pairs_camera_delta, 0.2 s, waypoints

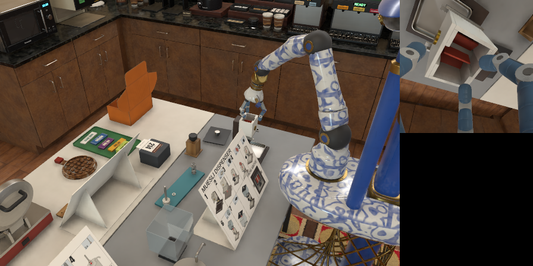R 234 -94 1686, -16 76 63, -89 -38 24, 59, tips 0 -60 147, 24 12 146, -24 11 145. Base. Camera 1924, -2 -81 -59

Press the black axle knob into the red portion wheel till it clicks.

position x=-10 y=-14 z=-11 rotation rx=-0.4 ry=+1.3 rz=+0.8 grip=+16 thumb thumb_x=+0 thumb_y=+5 thumb_z=+0 index index_x=+11 index_y=+8 index_z=+1 middle middle_x=-11 middle_y=+8 middle_z=+1 | base forward=+0 left=+0 turn_left=+0.0
